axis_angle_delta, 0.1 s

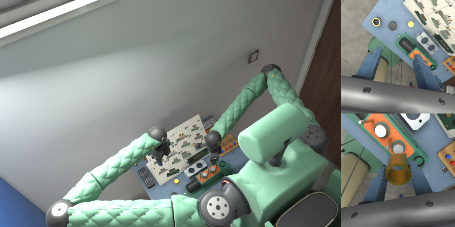R 443 -35 203, -1 -1 -100, 86 -50 0, 38. L 503 242 404, 0 0 -100, 51 -86 0, 54. Base. Camera -205 496 1636, 58 -28 -76, -53 -84 -10

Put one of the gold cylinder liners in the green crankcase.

right position: 0.0 0.3 -4.4; rotation: 0.87 -0.48 -0.07 0.3; gripper: 3.3
left position: -2.0 1.9 -4.7; rotation: 0.04 -0.05 1.00 4.6
base: 0.0 0.0 0.0
